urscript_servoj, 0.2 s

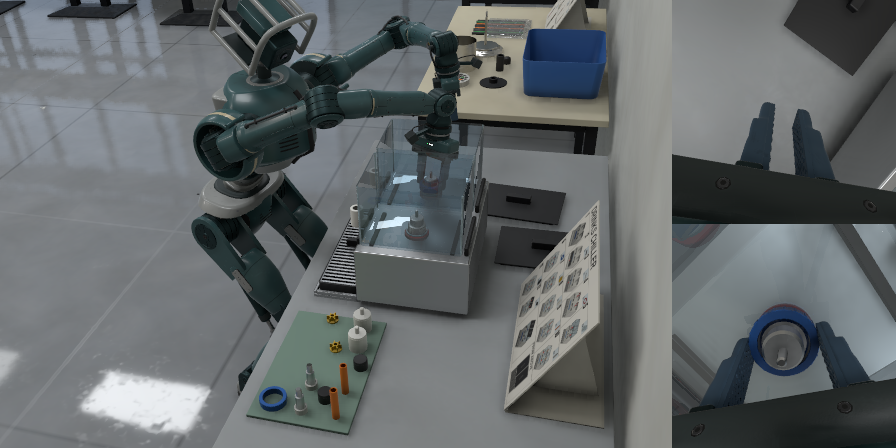R joints 118 -9 -123 59 -50 87 155, 503 26 197, -4 -18 -98, -98 19 0, 56. L joints 123 66 -106 109 -80 95 -109, 432 328 243, 13 4 -99, 49 -87 3, 18. Torso joints 265. Base. Camera 1195 -1469 1158, -46 70 -55, 85 51 -7
servoj([2.0659, -0.1526, -2.1534, 1.0235, -0.8719, 1.5162, 2.7112]) # right
rq_move(126) # right
servoj([2.1530, 1.1535, -1.8530, 1.8989, -1.3894, 1.6614, -1.9001]) # left
rq_move(214) # left
set_torso([0.265])
set_base([0.000, 0.000, 0.0000])

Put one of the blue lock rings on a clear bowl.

servoj([2.0690, -0.1530, -2.1544, 1.0255, -0.8765, 1.5127, 2.7138]) # right
rq_move(102) # right
set_base([0.000, 0.000, -0.0003])
